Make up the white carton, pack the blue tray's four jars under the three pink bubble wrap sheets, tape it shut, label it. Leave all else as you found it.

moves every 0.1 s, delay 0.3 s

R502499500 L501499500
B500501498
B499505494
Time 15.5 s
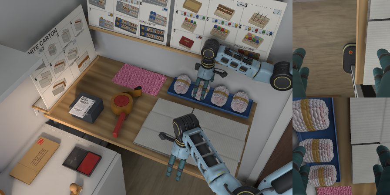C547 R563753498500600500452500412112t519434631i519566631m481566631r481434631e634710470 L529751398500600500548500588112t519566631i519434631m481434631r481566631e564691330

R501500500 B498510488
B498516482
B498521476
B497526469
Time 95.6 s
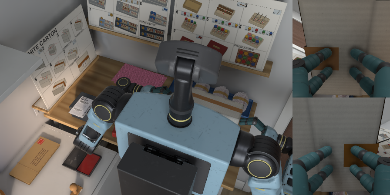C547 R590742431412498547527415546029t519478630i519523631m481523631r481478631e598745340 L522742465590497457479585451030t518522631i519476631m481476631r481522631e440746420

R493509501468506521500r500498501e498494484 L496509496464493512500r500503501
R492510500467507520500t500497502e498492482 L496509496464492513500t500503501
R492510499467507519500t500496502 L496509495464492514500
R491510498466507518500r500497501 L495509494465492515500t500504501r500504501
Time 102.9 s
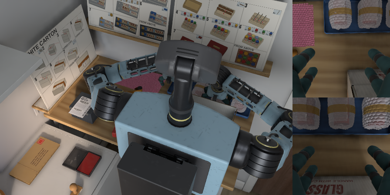C547 R577758481514594530591499459086t519449631i519551631m481551631r481449631e619712407 L529749497514594531590500457086t519551631i519449631m481449631r481551631e448714469

R511503521 L515516534e523500505
R506501511 L513508528e519496506
L509504520501499499500e515497504
L505502511
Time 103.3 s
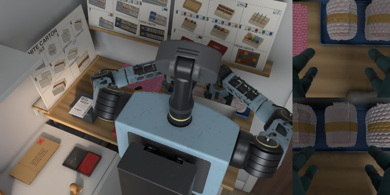C547 R583765494514594530591499459086t519449631i519551631m481551631r481449631e613713411 L535764510513594531591501459086t519551631i519449631m481449631r481551631e457718469

hold
hold
L499500499
hold
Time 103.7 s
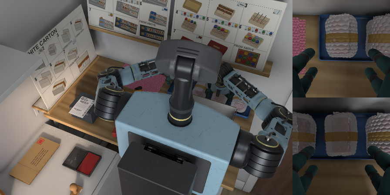C547 R584765496514594531591500459086t519449631i519551631m481551631r481449631e613712412 L539765517513594531591501459086t519551631i519449631m481449631r481551631e460717470

hold
R500499499 Le498488506
Le497476512
L500499499e496467515
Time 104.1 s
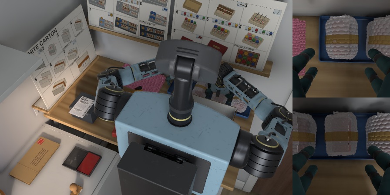C547 R584765496514594531591500459086t519449631i519551631m481551631r481449631e613712412 L538765517514594531591500460086t519551631i519449631m481449631r481551631e460717470

Le498465514
Le501464513
Le502464511
Le503466509
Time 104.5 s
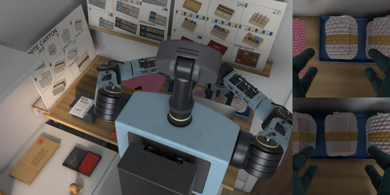C547 R584765496514594531591500459086t519449631i519551631m481551631r481449631e613712412 L539765517513594532591501460086t519551631i519449631m481449631r481551631e459711473

hold
hold
hold
hold
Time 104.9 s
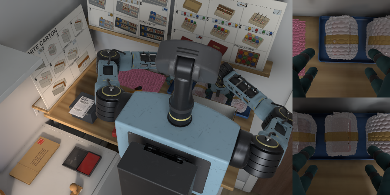C547 R584765496514594531591500459086t519449631i519551631m481551631r481449631e613712412 L539765517514594532592500460086t519551631i519449631m481449631r481551631e459699477

Re502493502
Re505483505
R500499499e507473508
R500499499e507467509
Re505466509
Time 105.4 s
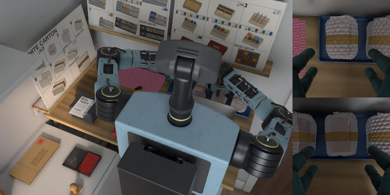C547 R584765496514594531591500459086t519449631i519551631m481551631r481449631e613712412 L538765517514594531592500460086t519551631i519449631m481449631r481551631e459696478

Re502467509
hold
hold
hold
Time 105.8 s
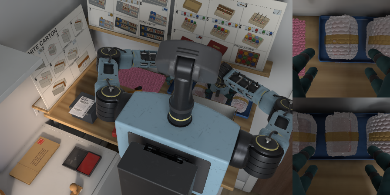C547 R583765496515594531591500459086t519449631i519551631m481551631r481449631e616702414 L539765517514594531592500460086t519551631i519449631m481449631r481551631e459696478

hold
R502503501 L501503502
R504507504500499501500 L502507505
R507514509500498501500 L505513509500499500500
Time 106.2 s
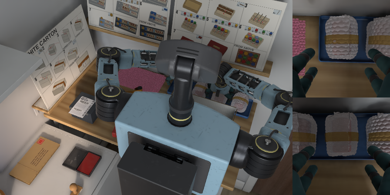C547 R583765496514594531591500459086t519449631i519551631m481551631r481449631e616696416 L538765517514594531592500460086t519551631i519449631m481449631r481551631e459696478

R508518511500497501500 L506518512500498499500
R507521511500497500500 L506521511e517508500
R506521509 L505521509
R504517506 L503517506500500500500
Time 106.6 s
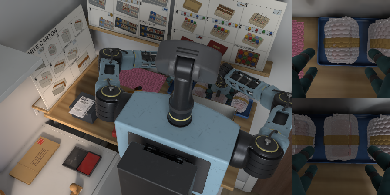C547 R585768498513594531592500460086t519449631i519551631m481551631r481449631e615698416 L539768519513594531592500460086t519551631i519449631m481449631r481551631e461697478

R502512503 L501512503
R501506501 L501505501
hold
R500500499 L500500499
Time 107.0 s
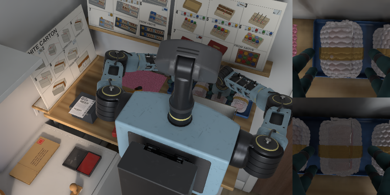C547 R587776502512594531593500462086t519449631i519551631m481551631r481449631e611702418 L541776523513594531592500461086t519551631i519449631m481449631r481551631e466700477

hold
hold
Rt500505500i500494500m500494500r500505500 Lt500493500i500506500m500505500r500494500
Rt500511500i500488500m500488500r500512500 Lt500487500i500512500m500511500r500488500
Rt500511500i500488500m500488500 Lt500487500i500512500m500511500r500488500
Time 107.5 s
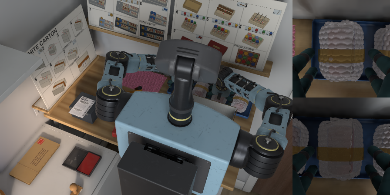C547 R587777502512594531593500462086t519449631i519551631m481551631r481449631e610703418 L541777523513594531592500461086t519551631i519449631m481449631r481551631e467701477

Rt500511500i500488500m500488500r500511500 Lt500488500i500512500m500511500r500488500
Ri500489500m500498500r500506500 Lt500497500i500502500m500501500r500497500
Rt500512499i500480498m500479498r500520498 Lt500487499i500521498m500521498r500480498
Rt500526494i500461489m500459489r500541489 Lt500473494i500541489m500542489r500460489
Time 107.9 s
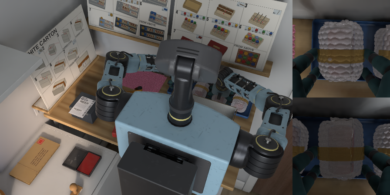C547 R587777502512594531593500462065t519459631i519541631m481541631r481458631e610703418 L541777523513594531592500461065t519539631i519458631m481457631r481541631e467701477

Rt500537489i500447478m500445477r500554478 Lt500463488i500555477m500555478r500447478
Ri500447477 L500499499
Rt500534490 Lt500465489
Rm500446476
R499497497e500496501 L499497498
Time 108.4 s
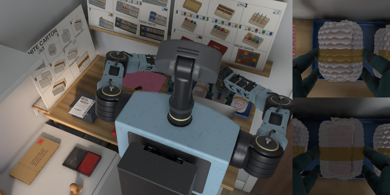C547 R587777502513594531593500462061t519462631i519539631m481540631r481461631e610703418 L541777523514594531592500461061t519537630i519460631m481459631r481538631e467701477

R498494496 L499495496
R496487491 L497488492
R494481485 L495482486
R489476474 L490477477
R485474465 L485475468
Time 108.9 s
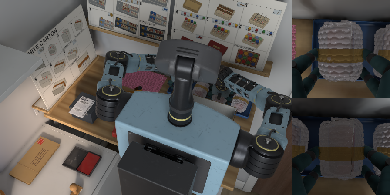C547 R587776502512594531593500462061t519462631i519539631m481540631r481461631e611702418 L541776523513594531592500461061t519537630i519460631m481459631r481538631e466701477

R480473457e522486486 L481475459e472487499
R479471454e521484486 L479473455
R480464456e518481488 L480468456
R483457461499499500500e515481489 L482461460
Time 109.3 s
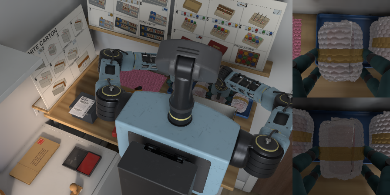C547 R584769495513594532593500462061t519462631i519539631m481540631r481461631e617698415 L538770517514594531592499461061t519537630i519460631m481459631r481538631e460698477

R485447467499496500500e513478490 L485453466499502501500
R488440471499493500500e511474491 L487445470499505501500
R490433475499488500500 L489437474499511501500
R494431476499484500500 L491432476500515501500
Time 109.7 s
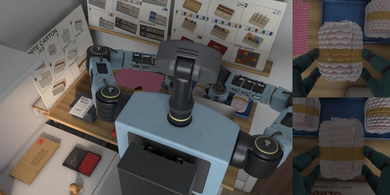C547 R576755479512594532593501463061t519462631i519539631m481540631r481461631e625690409 L531757501514594532592499461060t519537630i519460631m481459631r481538631e447691476

R505437476499481500500 L498434477500519501500
R520447474499480500500e523480466 L509440475500520501500
R541464471499481500500e529488451 L527453472501521501500
R557477469499482500500e532496437 L542465468502522501500
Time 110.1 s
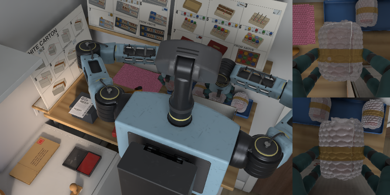C547 R573736471508594533597501474061t519462631i519539631m481540631r481461631e629683405 L527738493517594530588499452060t519537630i519460631m481459631r481538631e442685474

R566487469499484500500e529504431 L548476462505525501500
R566492470500486500500e521506433 L544481456507528501500
R554495475500489500500 L532485450509532501500
R538496481500492500500 L521486448510536501500e523489503
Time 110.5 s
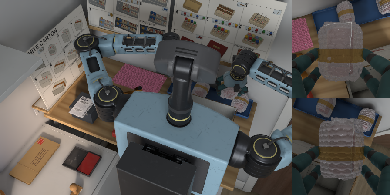C547 R584721462501594534600500497061t519462631i519539631m481540631r481461631e638678390 L534721484523594526573501432060t519537630i519460631m481459631r481538631e446678476

R519497490499495499500 L513491449508538503500e521490501
R507498496 L511496453506540505500e521493501
L512503457502540508500e523498502
L513507461499540510500
